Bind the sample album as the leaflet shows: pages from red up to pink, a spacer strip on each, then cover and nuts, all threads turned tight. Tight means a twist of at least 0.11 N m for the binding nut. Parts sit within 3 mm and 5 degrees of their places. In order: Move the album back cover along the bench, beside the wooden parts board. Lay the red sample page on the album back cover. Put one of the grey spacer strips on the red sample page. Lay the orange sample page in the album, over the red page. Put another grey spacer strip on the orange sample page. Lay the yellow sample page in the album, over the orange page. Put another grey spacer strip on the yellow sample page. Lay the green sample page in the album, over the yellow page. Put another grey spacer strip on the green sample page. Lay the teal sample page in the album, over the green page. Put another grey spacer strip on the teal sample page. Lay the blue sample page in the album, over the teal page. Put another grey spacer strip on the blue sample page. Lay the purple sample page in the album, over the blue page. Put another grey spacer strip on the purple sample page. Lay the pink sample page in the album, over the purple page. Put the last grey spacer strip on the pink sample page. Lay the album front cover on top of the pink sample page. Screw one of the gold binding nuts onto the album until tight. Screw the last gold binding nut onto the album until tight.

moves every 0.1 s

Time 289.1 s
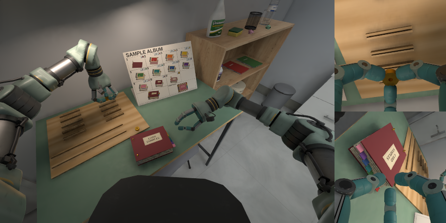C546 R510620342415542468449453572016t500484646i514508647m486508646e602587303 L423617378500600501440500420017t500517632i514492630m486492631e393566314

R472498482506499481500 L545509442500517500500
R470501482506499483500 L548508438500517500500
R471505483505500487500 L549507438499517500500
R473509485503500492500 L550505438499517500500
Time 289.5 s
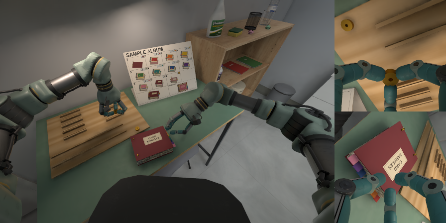C546 R501621336427561470439460568016t500484646i514508647m486508646e598580308 L439620358499600501425500434017t500517632i514492630m486492631e388571310

R478513488501500496500 L550506440499517499500
R485513492 L547508446499517499500
R491512494 L542510455499516500500
R495509497 L532510468499513500500
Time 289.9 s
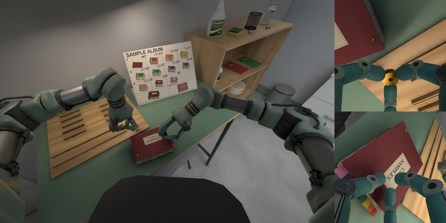C546 R494626333429564471437462568016t500484646i514508647m486508646e594582310 L455623339500600501413500451017t500517632i514492630m486492631e392575312

R498508498 L522509479499510500500
R499505499 L511505489
R500503498
hold
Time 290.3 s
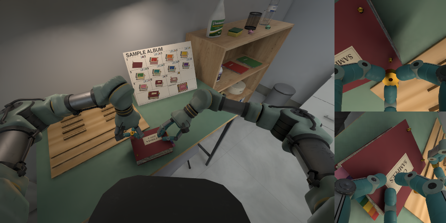C546 R493628333429564471438461568015t500485646i514508647m486509646e593583310 L461626333500600500409500458017t500517632i514492630m486492631e395578313

hold
Rt500497502
hold
Rt500496502m499499501
Rm499498501
Rt500495503
Rt500494503 L500499500
Rm498498501
Rm498499500
